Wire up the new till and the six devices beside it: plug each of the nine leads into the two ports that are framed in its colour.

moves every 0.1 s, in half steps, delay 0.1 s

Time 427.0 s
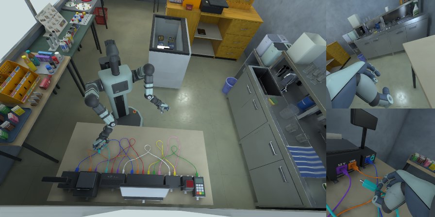C556 R394808346507587451401500485000t515530591i517544592m506538553r492537547e394715403 L536800441520591463412500452022t514484590i514437591m505464562r492466555e490696471

R398504480498514500500
R400504480500514500500
R400504480500514500500
R408508478500514500500
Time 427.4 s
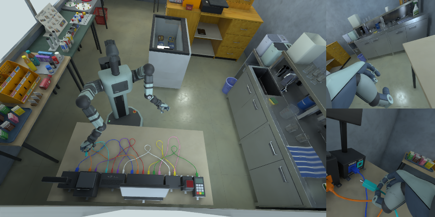C556 R371809341502587451400500497000t515530591i517544592m506538553r492537547e381716400 L536800441520591463412500452022t514484590i514437591m505464562r492466555e490696471

R417514476502514502500
R429524472504512501500
R444532467508510500500
R458538464510510500500
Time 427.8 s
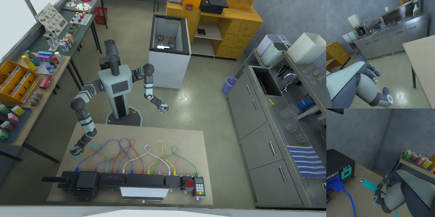C556 R355815334497589454400500506000t515530591i517544592m506538553r492537547e375723396 L536799441520591463412500452022t514484590i514437591m505464562r492466555e490696471

R470540465510508500500t501506497i500494496
R479534470506506501500t501507497i500493496
R486524474504504499500t500506497i500494496r500500499
R494512481t501507497i501493496
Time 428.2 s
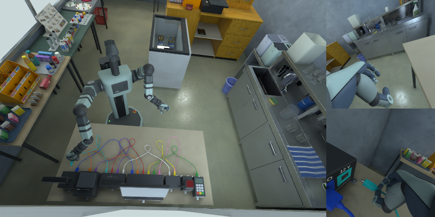C556 R350823327495592460401500511000t514530591i516544592m506538553r492537547e377734392 L536800440520591463412500452022t514484590i514437591m505464562r492466555e490696471

R499504484t501505498i501495497
R500498488
R500498492r500500501
R499498494
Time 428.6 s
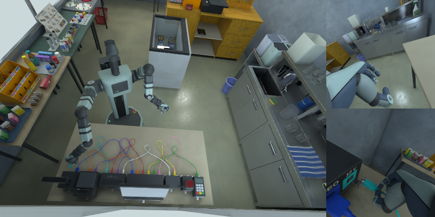C556 R350824323495592460401500511000t514530591i516544592m506538553r492537547e378738391 L536799441520591463412500452022t514484590i514437591m505464562r492466555e490696471

R500496498
hold
hold
hold
hold
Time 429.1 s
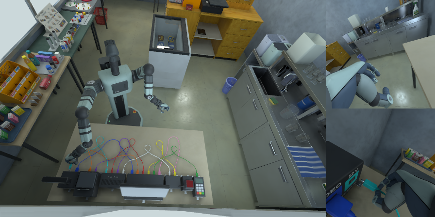C556 R350824323495592460401500511000t514530591i516544592m506538553r492537548e378738391 L536799441520591463412500452022t514484590i514437591m505464562r492466555e490696471

hold
hold
R503498504
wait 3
R506494499502502500500
R511494496504502501500
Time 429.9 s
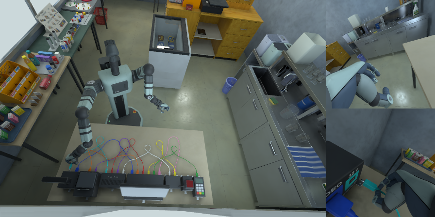C556 R350824323495592460401500511000t514530591i516544592m506538553r492537548e379739391 L536799441520591463412500452022t514484590i514437591m505464562r492466555e490696471

R515494493506502501500
R515494493506502499500
R509494494
R503496493
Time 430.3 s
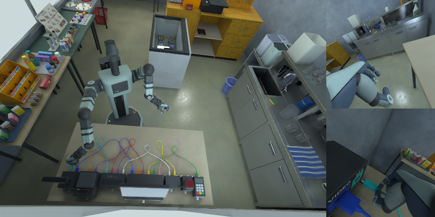C556 R353823320495593464401500513000t514530591i516544592m506538553r492537548e383742391 L536800440520591463412500452022t514484590i514437591m505464562r492466555e490696471

R499498494
R499498494498500500500
R501496494490496500500
R503498495484494501500
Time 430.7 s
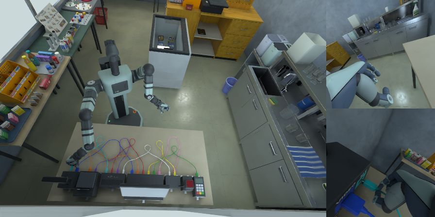C556 R353823318495593463401499512000t514530591i516544592m506538553r492537548e383743391 L536799441520591463412500452022t514484590i514437591m505464562r492466555e490696471

R502496498488496500500t501506497i501494496
Rt501507497i501493496
Rt501508496i501492495
Rt502509496i502491495r500500499
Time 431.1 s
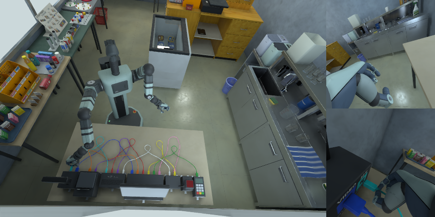C556 R353823318496590457401500510000t514530591i516544592m506538553r492537548e381741391 L536799441520591463412500452022t514484590i514437591m505464562r492466555e490696471

R502498500498500500500t502510495i502490494
Ri499489493
Rt502511495
R500496502
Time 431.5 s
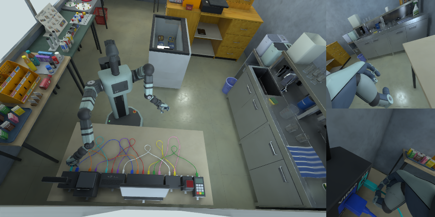C556 R353823318496590456401500510000t514530591i516544592m506538553r492537547e382742391 L536800441520591463412500452022t514484590i514437591m505464562r492466555e490696471

R500496500t503514493i503487491
R501498496t503514492i503486490
R502498491
R504498489t503514492
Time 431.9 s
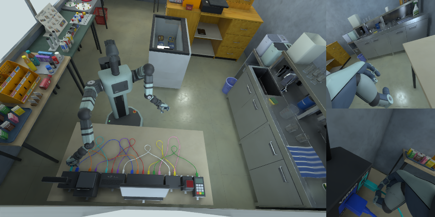C556 R353823317495590456401500510000t513530591i516544592m506538553r492537547e382743391 L536799441520591463412500452022t514484590i514437591m505464562r492466555e490696471

R503498487
R503498485
R503498485
R505496485
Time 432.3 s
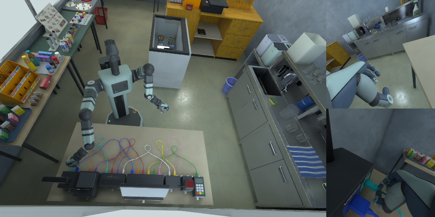C556 R353823316495590457401500511000t513531590i516544592m506538553r492537547e383745391 L536799441520591463412500452022t514484590i514437591m505464562r492466555e490696471

hold
R505496485
hold
hold
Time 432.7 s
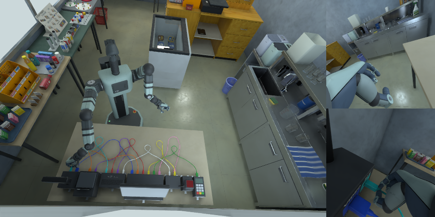C556 R353823316495590457401500511000t512531590i516544592m506538553r492537547e383746391 L536799441520591463412500452022t514484590i514437591m505464562r492466555e490696471

R501496494
R498498502
R499498504t503509495i502491494m500500502r500499502
Rt502501499i500501498m500499506r500497505
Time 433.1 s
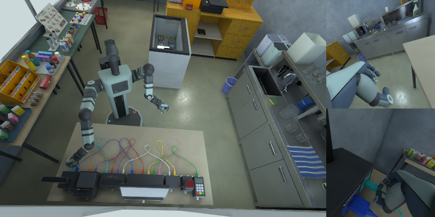C556 R353823316495590456401500510000t513531590i516544592m506538553r492536547e382743390 L536800440520591463412500452022t514484590i514437591m505464562r492466555e490696471

R502496502t502495500i499509499m500499507r500499505
Rt502494501i499510500m500500504r500498506
Rt502494501i499509500m500500502r500500505
Rt501496501i499503501m500500503
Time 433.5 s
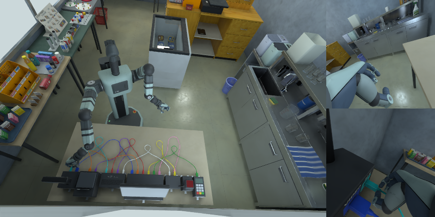C556 R353823316496590456401500510007t515526591i515554591m506537559r492534554e382743390 L536800440520591463412500452022t514484590i514437591m505464562r492466555e490696471

Rt500499500
Ri500499500
R501492506
R500482510
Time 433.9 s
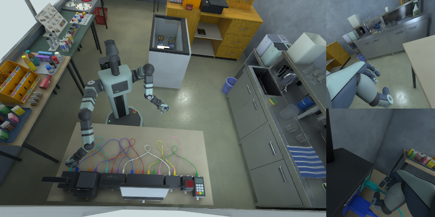C556 R353822316496590456400500510008t515525591i515554592m506536562r492534556e382743391 L536799441520591463412500452022t514484590i514437591m505464562r492466555e490696471

R502470518
R503458526
R508450531500498500500
R515450532t500498500i500502500
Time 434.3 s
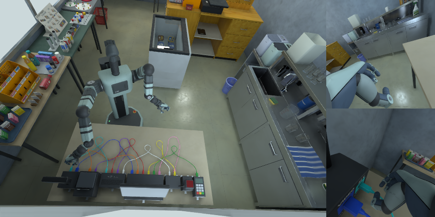C556 R354814321496590456400500509008t515525591i515554592m506536562r492534556e380732393 L536799441520591463412500452022t514484590i514437591m505464562r492466555e490696471

R525462521498496500500t499495500i499505500
R534476507498494500500
R538492494498494500500
R538502486496494501500t500499500i500501500
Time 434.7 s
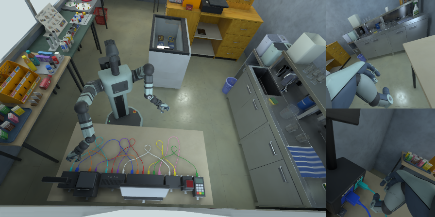C556 R360809323497589455400500506014t514521591i514559592m506537562r492534556e380726395 L536799441520591463412500452022t514484590i514437591m505464562r492466555e490696471

R528504488
R519500494498496500500
R508498498
hold
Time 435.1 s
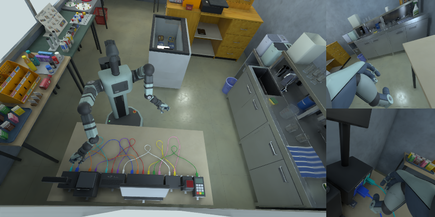C556 R365810320498588453400500503015t514520591i514559592m506537562r492534556e385728394 L536800441520591463412500452022t514484590i514437591m505464562r492466555e490696471

hold
hold
R498508500i500499500
R497520496498500498500
R496534493496500499500
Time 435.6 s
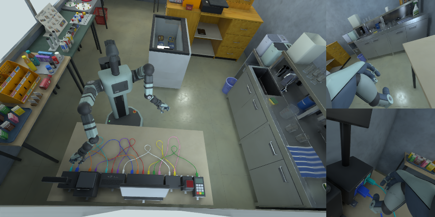C556 R365811319498588453400500503015t514520591i514559592m506537562r492534556e385730394 L536799441520591463412500452022t514484590i514437591m505464562r492466555e490696471

R494542491494500499500
R496542491
R497536495496500501500
R500524498
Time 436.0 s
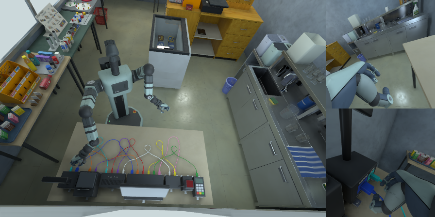C556 R364820317499587450400500503015t514520591i514558592m506537562r492534556e385739392 L536799440520591463412500452022t514484590i514437591m505464562r492466555e490696471

R500512500
R500504502
hold
hold
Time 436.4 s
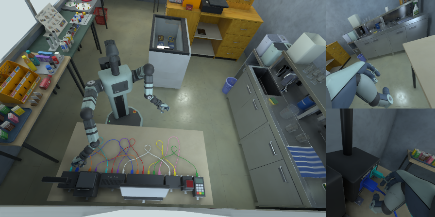C556 R364823316499586450400500503015t514520591i514558592m506537562r492534556e386741391 L536799441520591463412500452022t514484590i514437591m505464562r492466555e490696471

R504498501
R506500501t500502500i500498500
Rt501505500i501495500
R503498504
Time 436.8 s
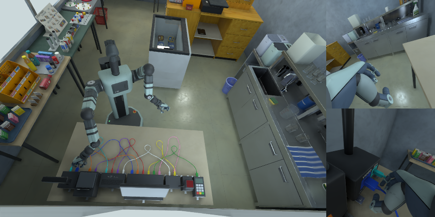C556 R365824316499586450400500503012t514522591i514556592m506537562r492534556e387741391 L536800441520591463412500452022t514484590i514437591m505464562r492466555e490696471

Ri500495500
R500498502t500502500i500495500
Rt500502500i501495500
Rt500502500i501495500
